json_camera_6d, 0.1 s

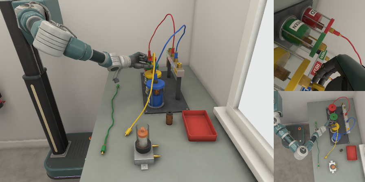R 79 -137 999, 98 19 2, 7 -46 88, 11, tips 13 32 124, 24 57 125, 6 59 125, -10 43 56, -22 42 51. Base. Camera 1356, -5 -87 -49
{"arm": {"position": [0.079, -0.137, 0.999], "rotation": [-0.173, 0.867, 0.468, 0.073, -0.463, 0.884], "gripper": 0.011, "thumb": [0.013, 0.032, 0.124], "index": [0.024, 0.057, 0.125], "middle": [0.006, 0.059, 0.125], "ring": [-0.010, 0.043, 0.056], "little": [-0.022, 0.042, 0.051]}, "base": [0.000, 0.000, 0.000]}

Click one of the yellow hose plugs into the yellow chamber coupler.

{"arm": {"position": [0.079, -0.128, 1.002], "rotation": [-0.182, 0.866, 0.466, 0.074, -0.461, 0.884], "gripper": 0.000, "thumb": [0.017, 0.056, 0.114], "index": [0.021, 0.045, 0.120], "middle": [0.006, 0.047, 0.119], "ring": [-0.010, 0.043, 0.056], "little": [-0.021, 0.042, 0.051]}, "base": [0.000, 0.000, 0.000]}
